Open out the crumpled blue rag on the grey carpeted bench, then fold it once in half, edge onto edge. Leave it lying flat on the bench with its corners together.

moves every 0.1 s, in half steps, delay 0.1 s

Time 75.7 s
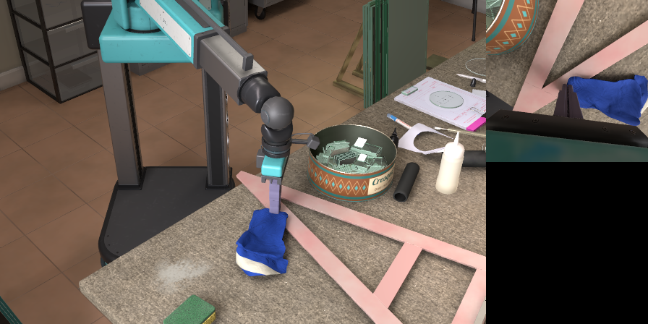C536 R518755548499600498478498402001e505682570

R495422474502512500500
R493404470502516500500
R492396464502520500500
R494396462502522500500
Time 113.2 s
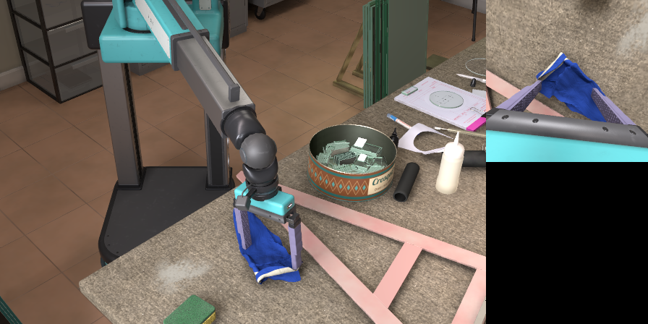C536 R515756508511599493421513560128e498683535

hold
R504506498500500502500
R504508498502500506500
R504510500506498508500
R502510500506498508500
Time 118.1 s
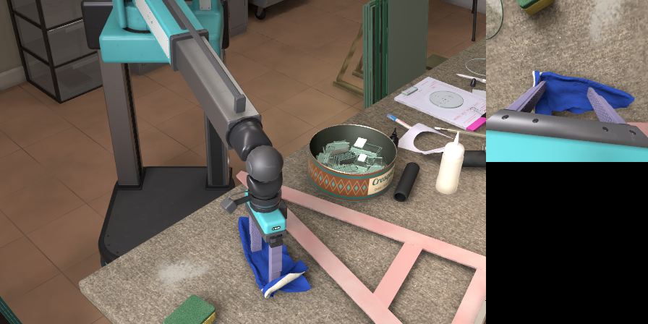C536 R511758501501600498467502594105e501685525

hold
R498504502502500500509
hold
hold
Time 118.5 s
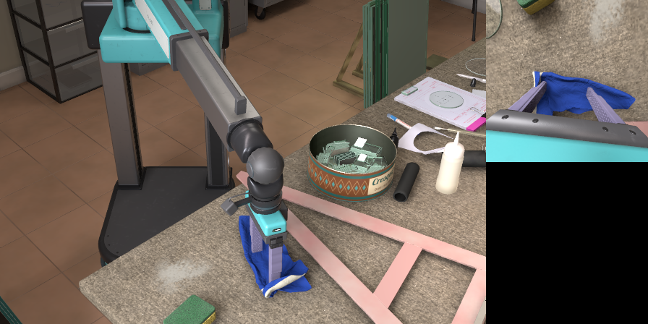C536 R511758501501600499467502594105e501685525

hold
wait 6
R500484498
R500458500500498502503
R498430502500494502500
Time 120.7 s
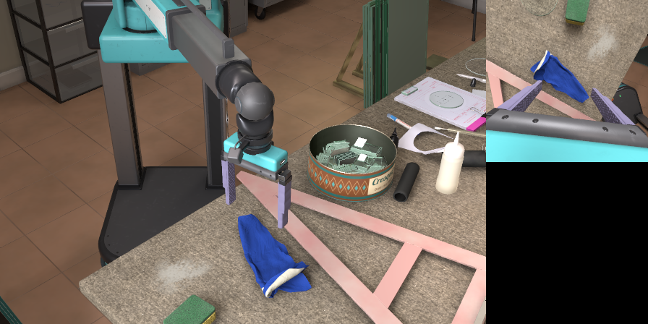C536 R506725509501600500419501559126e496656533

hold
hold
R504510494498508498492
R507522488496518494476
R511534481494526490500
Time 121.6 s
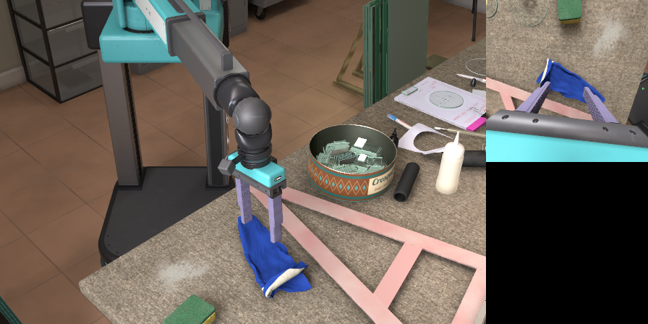C536 R510736503508599489440513579069e494666534

R513556477488534493500
R511570485492522494500
R506580492496510496500
R500570496
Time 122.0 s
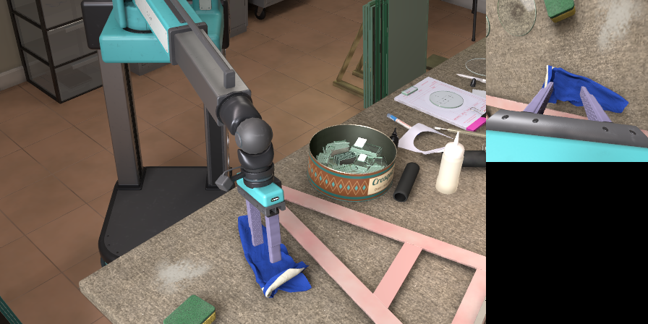C536 R512750500510598482455520587069e495679535

R500548498500500500507
R502524498502500502500
R504510494506500504517
R506506490508500504500
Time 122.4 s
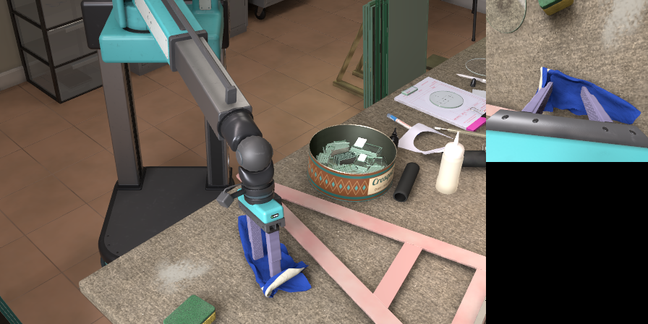C536 R513756499509598484455519587086e497684533

R506510490508500504510
R505508488506500504500
R506508490506500504510
R507508488504500502500
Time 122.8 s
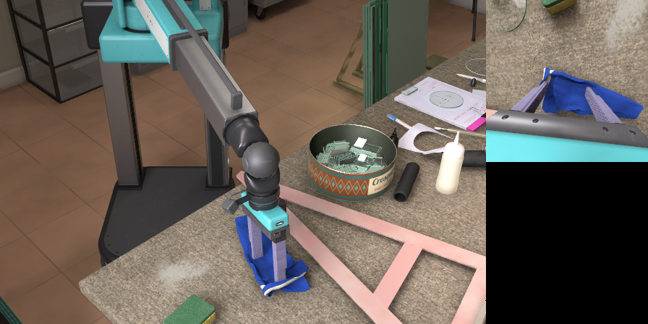C536 R513756497506599490455512588105e500684527

R505508488504500502511
R507506486502500502500
R505508488502500502510
R507508488502498502500
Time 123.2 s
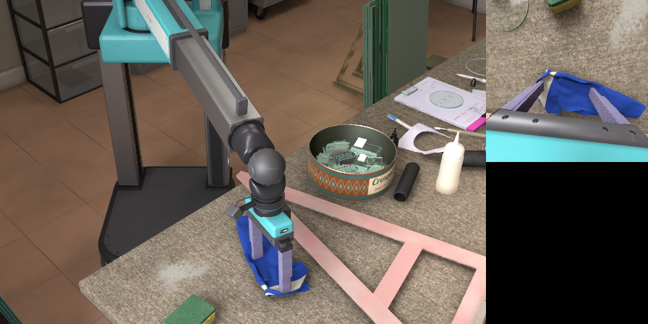C536 R515757494504600493455508589126e502684522

R506508490504498502500
R506510490506500504500
R504510494508500504500
hold
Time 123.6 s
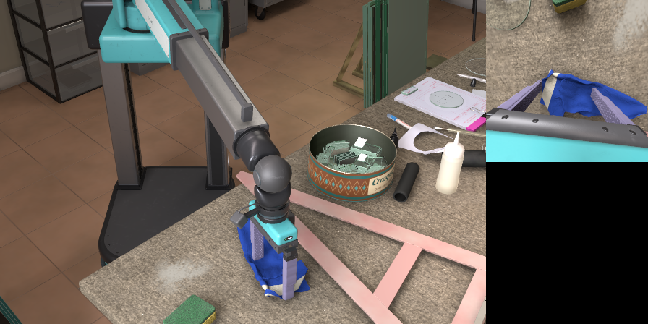C536 R515758493500600500455501589126e505685516

hold
hold
hold
hold
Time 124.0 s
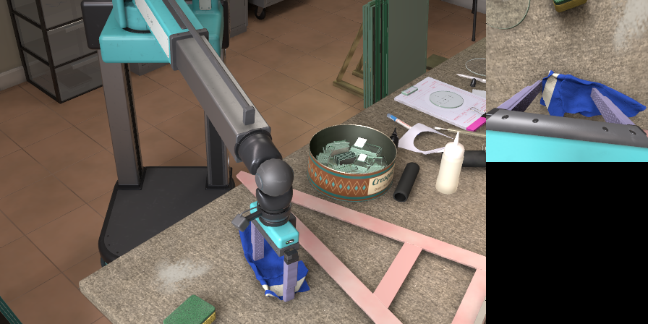C536 R515758493500600500454500589126e505685516

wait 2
R504486494
R507462488
R506432490500498500500
R498412498500494500500
R485416511500478500500
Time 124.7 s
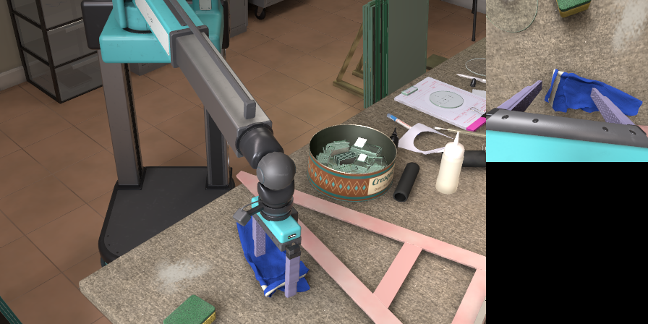C536 R516748491500600500454500589126e506674514

R473432519500462500500
R465448524500452500500
R463458526500448500500
R463462526500448500500
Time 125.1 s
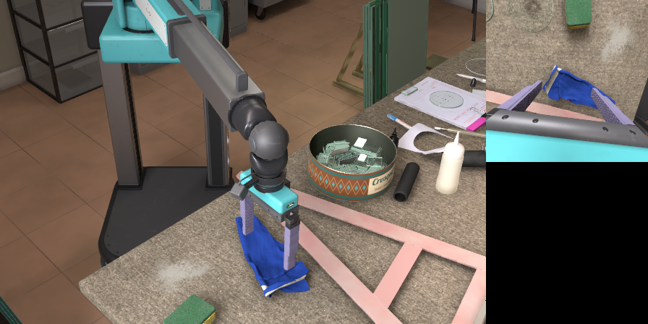C536 R510735495501600500431501572126e499664519

R465462526500450500500
R465464526500450500500
R467466524500454500500
R473472517500462502500
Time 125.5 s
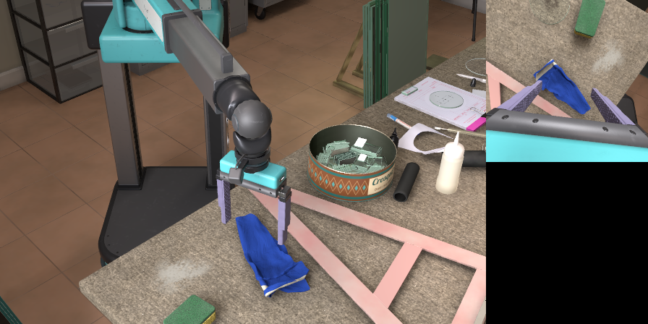C536 R503727501501600500410501543126e492657525

R481480513502474502500
R490492506502486500500
R498498502500496500500
R500500500
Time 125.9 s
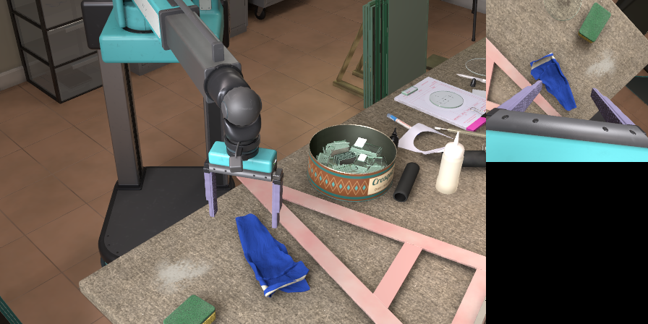C536 R500724503501600500404501527126e490655527

hold
hold
hold
hold
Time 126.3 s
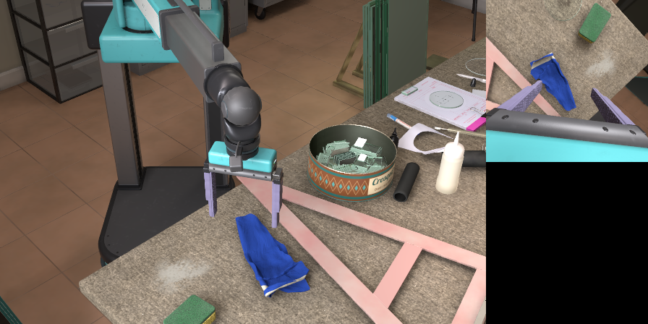C536 R500724503500600500404500527126e491655527

hold
hold
hold
hold
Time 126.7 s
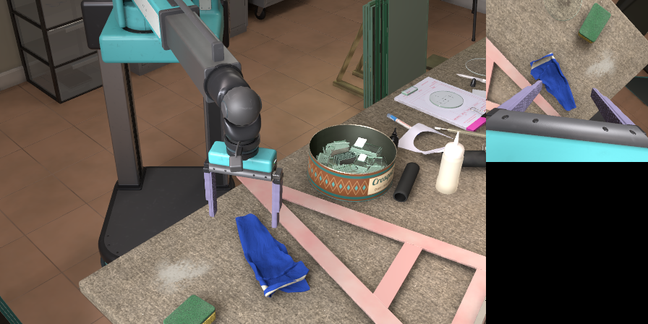C536 R500724503500600500404500527126e491655527

hold
hold
hold
hold
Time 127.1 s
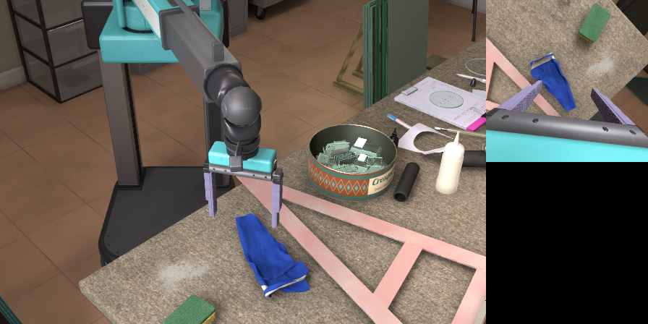C536 R500724503500600500404500527126e491655527

done
